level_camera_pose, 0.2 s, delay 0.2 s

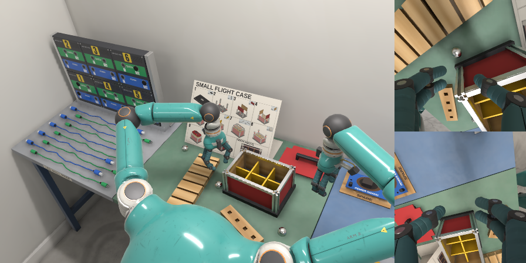R 300 876 714, 0 100 0, -73 0 -68, 45, tips 0 -32 145, 12 30 146, -12 30 147. L -34 989 954, 5 99 -11, 90 0 43, 41, tips 0 29 146, 12 -29 146, -12 -29 146. Base. Camera 1124, -8 65 76, 99 12 0
R575719428500600500427500432045t500500500i500500500m500500500 L492747489505599489590500543041t500500500i500500500m500500500 B500500500

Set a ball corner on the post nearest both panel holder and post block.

Rt500501500 L489766488506599487583502556041
